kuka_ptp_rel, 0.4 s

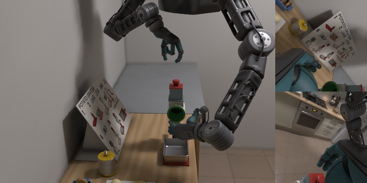R joints 39 11 -79 123 56 -77 -16, 169 141 398, -3 0 -100, -41 91 1, 47, tips 15 16 124, 24 78 126, 7 77 126, -10 40 66. L joints -7 46 -10 58 120 -96 -14, 272 380 241, -56 -83 0, -72 48 50, 94, tips 15 8 124, 21 -101 126, 4 -101 126, -13 -102 122. Torso joints 701. Base. Camera 856 1195 749, -41 -83 -37, -89 45 -5

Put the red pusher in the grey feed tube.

END
